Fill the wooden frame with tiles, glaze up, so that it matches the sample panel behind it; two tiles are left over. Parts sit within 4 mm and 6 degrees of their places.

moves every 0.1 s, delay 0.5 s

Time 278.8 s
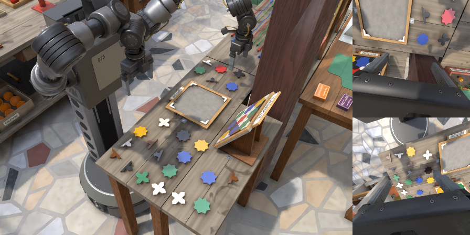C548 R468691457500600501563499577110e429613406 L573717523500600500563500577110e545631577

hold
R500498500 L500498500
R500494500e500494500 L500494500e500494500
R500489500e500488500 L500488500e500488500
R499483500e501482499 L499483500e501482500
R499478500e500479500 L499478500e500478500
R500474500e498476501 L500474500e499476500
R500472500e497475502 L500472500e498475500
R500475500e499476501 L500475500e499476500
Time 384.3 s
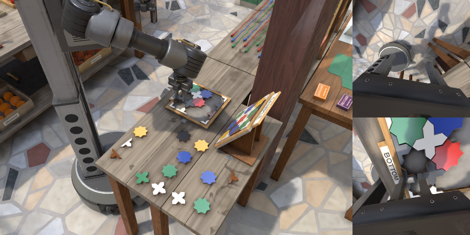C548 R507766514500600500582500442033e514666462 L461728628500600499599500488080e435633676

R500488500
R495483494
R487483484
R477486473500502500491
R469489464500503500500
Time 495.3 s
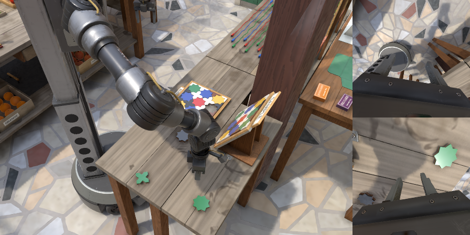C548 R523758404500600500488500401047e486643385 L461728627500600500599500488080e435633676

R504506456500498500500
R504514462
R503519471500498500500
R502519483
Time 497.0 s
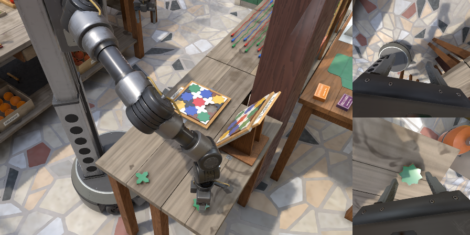C548 R525765377500600500492500400072e485648386 L461728628500600500599500488080e435633676

R500500500
R500500500500500500495
hold
R500500500
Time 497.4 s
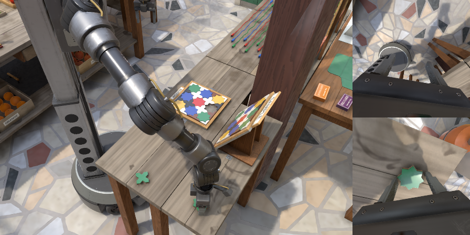C548 R525769377500600500492500400072e486652389 L461728627500600500599500488080e435633676

R500500500500500500495
hold
R500500500500500500495
hold
hold
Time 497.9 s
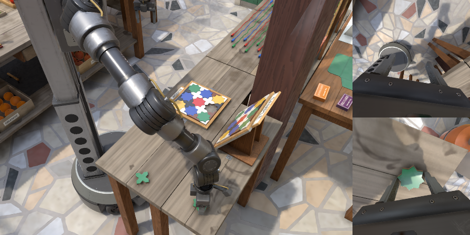C548 R525769377500600500492500400067e486652389 L461728627500600500599500488080e435633676

R500498500500500500495
R500491500
R499483502
R497479513
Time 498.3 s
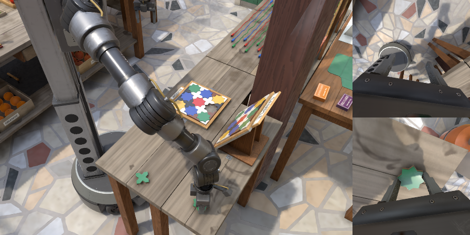C548 R525769377500600500492500400061e486652389 L461728627500600500599500488080e435633676

R496479527500500500504
R495483542500501500500
R494487552e502490498
R495491557500502500500e508495504
R497494558
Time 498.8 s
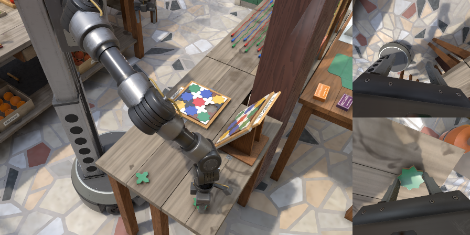C548 R525766377500600500492500400060e485650387 L461728627500600500599500488080e435633676

R499496558501502500500
R500496557501502500500
R501497557500502501500
R504498558500502501500
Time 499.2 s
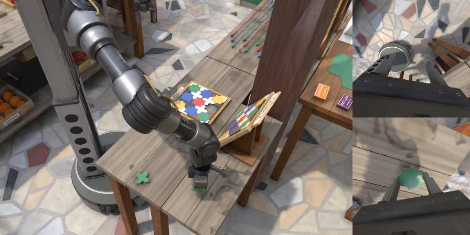C548 R524759392500600500491500400060e483644384 L461728627500600500599500488080e435633676

R506499558500502500500e527509530
R508499558500502500500
R509499557500502500500
R510499556
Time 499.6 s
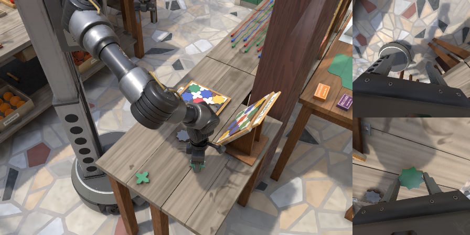C548 R523757416501600500488500401060e489645388 L461728628500600500599500488080e435633676

R512500556500502500500
R514501557500502500500
R516502556500502500500
R518503555500502500500
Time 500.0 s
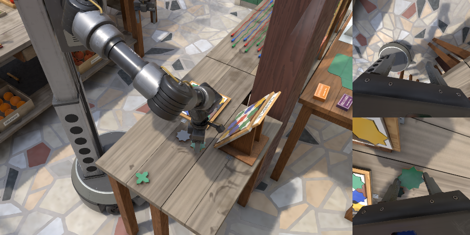C548 R525757440500600500485500401060e499649400 L461728627500600500599500488080e435633676

R519504555500502499500
R519505552500502499500
R519506548
R518507541500502500500
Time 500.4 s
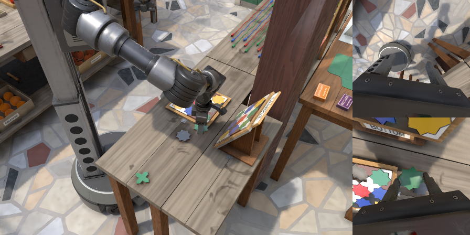C548 R530757462500600500482500402060e509653417 L461728627500600500599500489080e435633676

R513508529
R509509519
R505506509
R502502503
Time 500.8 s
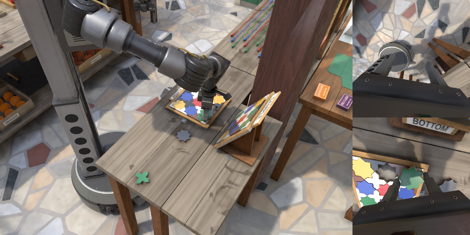C548 R538759485500600500480500402060e515657438 L461728628500600500599500488080e435633676

hold
hold
hold
R500501500500501500500
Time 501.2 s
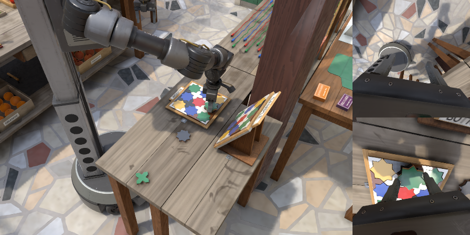C548 R544762498500600500478500402060e517660455 L461728628500600499599500488080e435633676

R500502500
R499504500500501500500
R499504500
R499504500
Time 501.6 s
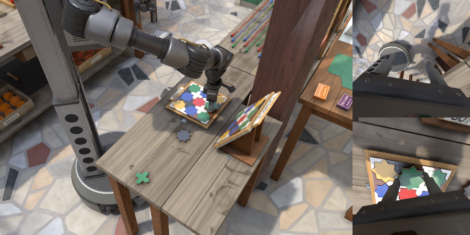C548 R545763498500600500478500402060e516661456 L461728627500600500599500488080e435633676

R500504500
hold
R500502499
R500501499
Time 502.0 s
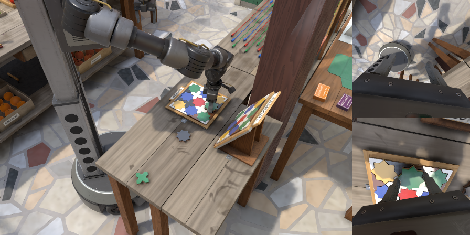C548 R545764499500600500477500403060e516661456 L461728628500600499599500488080e435633676

hold
R500500500
hold
hold
